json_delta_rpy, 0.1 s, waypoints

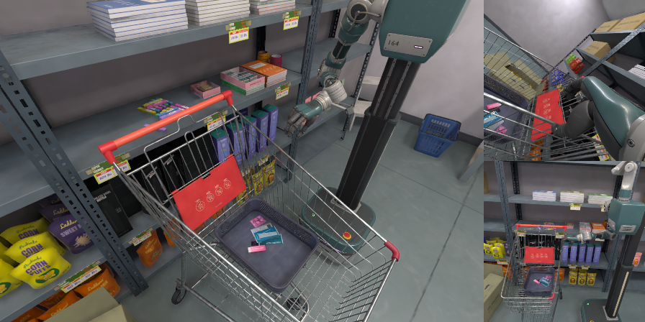R 423 -173 984, 47 -23 -85, 85 -11 51, 60, tips 15 9 124, 24 84 125, 6 84 125, -10 40 66, -22 40 59. Camera 1111 200 1495, -55 -52 -65, -68 73 -1

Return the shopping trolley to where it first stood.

{"arm": {"position": {"x": -6.8, "y": -0.5, "z": 11.2}, "rotation": {"roll": 0.5, "pitch": -4.3, "yaw": 0.9}, "thumb": {"thumb_x": -0.2, "thumb_y": -0.6, "thumb_z": 0.4}, "index": {"index_x": 0.1, "index_y": 0.1, "index_z": 0.3}, "middle": {"middle_x": -0.3, "middle_y": -0.2, "middle_z": 0.1}, "ring": {"ring_x": -0.1, "ring_y": 0.9, "ring_z": -1.0}, "little": {"little_x": 0.0, "little_y": 0.2, "little_z": -0.5}}}
